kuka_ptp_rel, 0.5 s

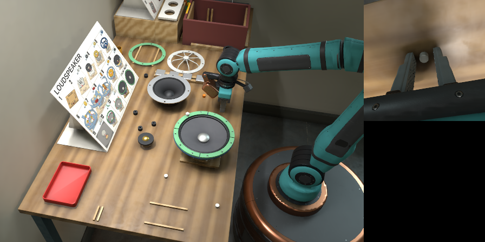R joints 12 -17 129 0 68 -12, 447 -79 833, 0 0 -100, 0 100 0, 28. Base. Camera 448 965 1848, 11 -67 -73, -98 -18 3

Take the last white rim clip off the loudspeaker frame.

PTP_REL {A1 -4.84, A2 0.53, A3 -5.94, A4 -0.03, A5 5.40, A6 4.88}
